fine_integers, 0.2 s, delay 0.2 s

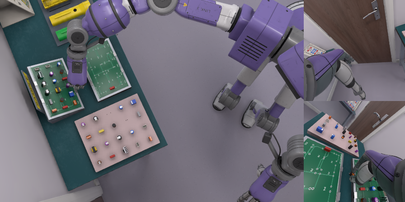R 489 -639 829, 15 -15 -98, 83 55 4, 2, tips 15 33 124, 16 57 125, 6 44 70, -10 41 62. L 502 20 1020, 0 0 -100, -100 0 0, 96, tips 15 12 123, 21 -106 124, 4 -106 125, -13 -107 122. Base. Camera 638 -261 2048, -18 -9 -98, -53 85 2
48851,-63925,82857,13973,25854,-889,225,1507,3307,12403,1635,5697,12539,599,4368,6992,-1012,4135,6193,50194,1965,101979,22211,-22212,-3,9600,1510,1201,12308,2105,-10571,12421,400,-10626,12528,-1251,-10685,12156,0,0,0

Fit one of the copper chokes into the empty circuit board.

48828,-62425,86595,14690,25467,-971,48,1574,3686,12306,1607,5475,12506,592,4357,6968,-1011,4138,6185,50179,1965,101973,22204,-22216,-5,9600,1510,1201,12308,2106,-10571,12421,400,-10626,12528,-1251,-10685,12156,17,3,0
